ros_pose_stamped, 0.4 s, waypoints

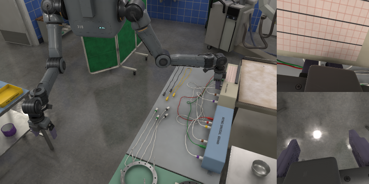R 585 -148 101, 0 0 -100, 0 -100 0, 94. L -32 793 59, 3 14 -99, 97 -24 0, 18. Base. Camera 1196 503 996, -75 -17 -65, -19 98 -3
right_pose: {position: {x: 0.5847, y: -0.1485, z: 0.1005}, orientation: {x: -1.000, y: 0.000, z: 0.000, w: 0.000}}
right_gripper: {position: 0.0940}
left_pose: {position: {x: -0.0323, y: 0.7933, z: 0.0590}, orientation: {x: -0.786, y: -0.614, z: -0.056, w: 0.044}}
left_gripper: {position: 0.0183}
base: {forward: 0.0000, left: 0.0000, turn_left: 0.000}

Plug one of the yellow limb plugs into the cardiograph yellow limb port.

right_pose: {position: {x: 0.5848, y: -0.1486, z: 0.1006}, orientation: {x: -1.000, y: 0.000, z: 0.000, w: 0.000}}
left_pose: {position: {x: -0.0273, y: 0.7549, z: 0.0850}, orientation: {x: -0.834, y: -0.547, z: -0.066, w: 0.042}}
